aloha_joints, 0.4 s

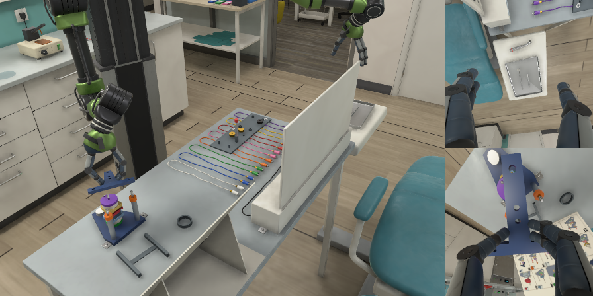R joints 2 8 114 -44 -105 -93, 539 -316 209, 32 -6 -95, 19 98 1, 31, tips 0 -24 145, 12 23 146, -12 24 146. L joints 50 81 3 -29 -112 -48, 472 758 314, -1 0 -100, -99 -10 1, 126, tips 0 75 145, 12 -74 147, -12 -74 147. Torso joints 746. Base. Camera 1492 -518 909, -71 44 -55, 55 83 -3
[0.868, 1.409, 0.049, -0.502, -1.960, -0.838, 1.00, 0.000, 0.075, 0.145, 0.012, -0.074, 0.147, -0.012, -0.074, 0.147, 0.037, 0.136, 1.995, -0.763, -1.834, -1.616, 0.24, 0.000, -0.024, 0.145, 0.012, 0.023, 0.146, -0.012, 0.024, 0.146, 0.746, 0.000, 0.000, 0.000]

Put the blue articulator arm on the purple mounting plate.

[0.869, 1.415, 0.038, -0.501, -1.954, -0.836, 1.00, 0.000, 0.075, 0.145, 0.012, -0.074, 0.147, -0.012, -0.074, 0.147, 0.072, 0.171, 1.897, -0.673, -1.753, -2.107, 0.13, 0.000, -0.003, 0.137, 0.012, 0.007, 0.141, -0.012, 0.006, 0.140, 0.746, 0.000, 0.000, 0.000]
